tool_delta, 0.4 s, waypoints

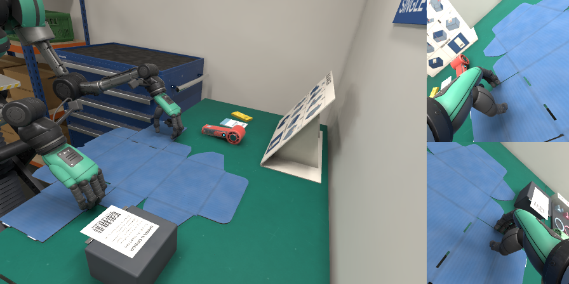R -262 417 458, -8 99 13, 94 12 -32, 30, tips 15 24 125, 21 69 125, 3 69 125, -12 70 122, -27 72 109. L -135 416 803, -10 99 -4, -91 -7 40, 50, tips 15 -14 124, 21 -80 125, 4 -79 125, -9 -31 90, -20 -34 83. Base. Camera 1244, 4 48 88, 100 -9 0

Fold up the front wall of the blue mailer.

R531485492504500452499t500501500i500500500m501500500r500500500 L540546488524506524504t500502500i500498500m500499500r497460529l493469525 B500500500
